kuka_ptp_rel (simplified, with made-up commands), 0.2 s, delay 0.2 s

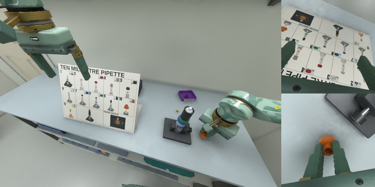R joints 107 65 -111 129 -126 91 -97, 397 -273 48, 1 0 -100, 71 71 0, 17. L joints 157 53 -119 113 164 -116 91, 413 261 320, 0 0 -100, 1 100 0, 110. Torso joints 248. Base. Camera 186 8 485, 71 7 -70, 10 -99 0

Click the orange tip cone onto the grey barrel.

R: PTP_REL {A1 4.78, A2 -2.43, A3 3.60, A4 -0.26, A5 4.51, A6 5.55, A7 -0.90}
R: GRIP(0.0)
